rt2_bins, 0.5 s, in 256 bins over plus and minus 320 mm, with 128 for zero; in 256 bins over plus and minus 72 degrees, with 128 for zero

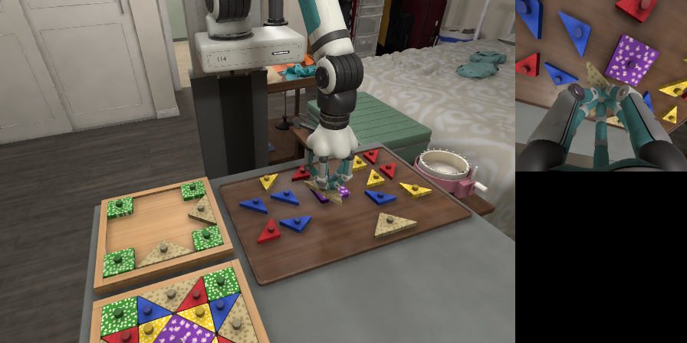R 594 113 89, 0 1 -100, 44 90 1, 10, tips 0 -13 146, 12 -4 146, 7 10 147, -8 11 146, -12 -4 147. Base. Camera 1124 -172 537, -80 18 -58, 25 97 -4

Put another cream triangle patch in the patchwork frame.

0 110 76 128 128 128 68 255 128 128 128 128 128 128 128 128 128 128 128 128 128 128 128 128 128 128
